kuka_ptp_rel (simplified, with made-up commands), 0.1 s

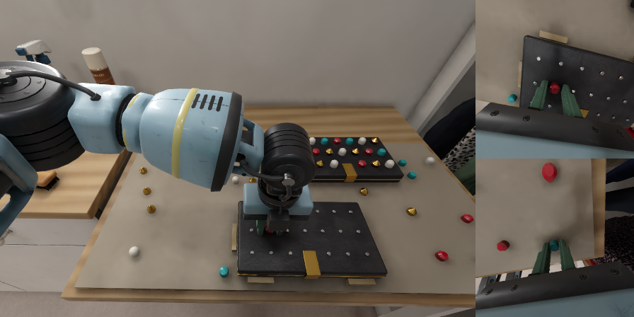R joints 59 102 -54 117 -89 68 -160, 328 -515 24, 0 2 -100, -1 -100 -2, 18. L joints 121 2 -102 98 -85 77 -86, 392 -66 56, -1 0 -100, -2 -100 0, 28. Torso joints 426. Base. Head 0 46. Camera 184 0 476, 70 0 -72, 0 -100 0

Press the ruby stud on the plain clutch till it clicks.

R: PTP_REL {A1 0.55, A2 0.65, A3 0.96, A4 0.57, A5 0.94, A6 1.19, A7 0.01}
R: GRIP(0.4)
L: PTP_REL {A1 0.39, A2 0.14, A3 0.43, A4 0.14, A5 0.42, A6 0.38, A7 -0.04}
L: GRIP(33.0)
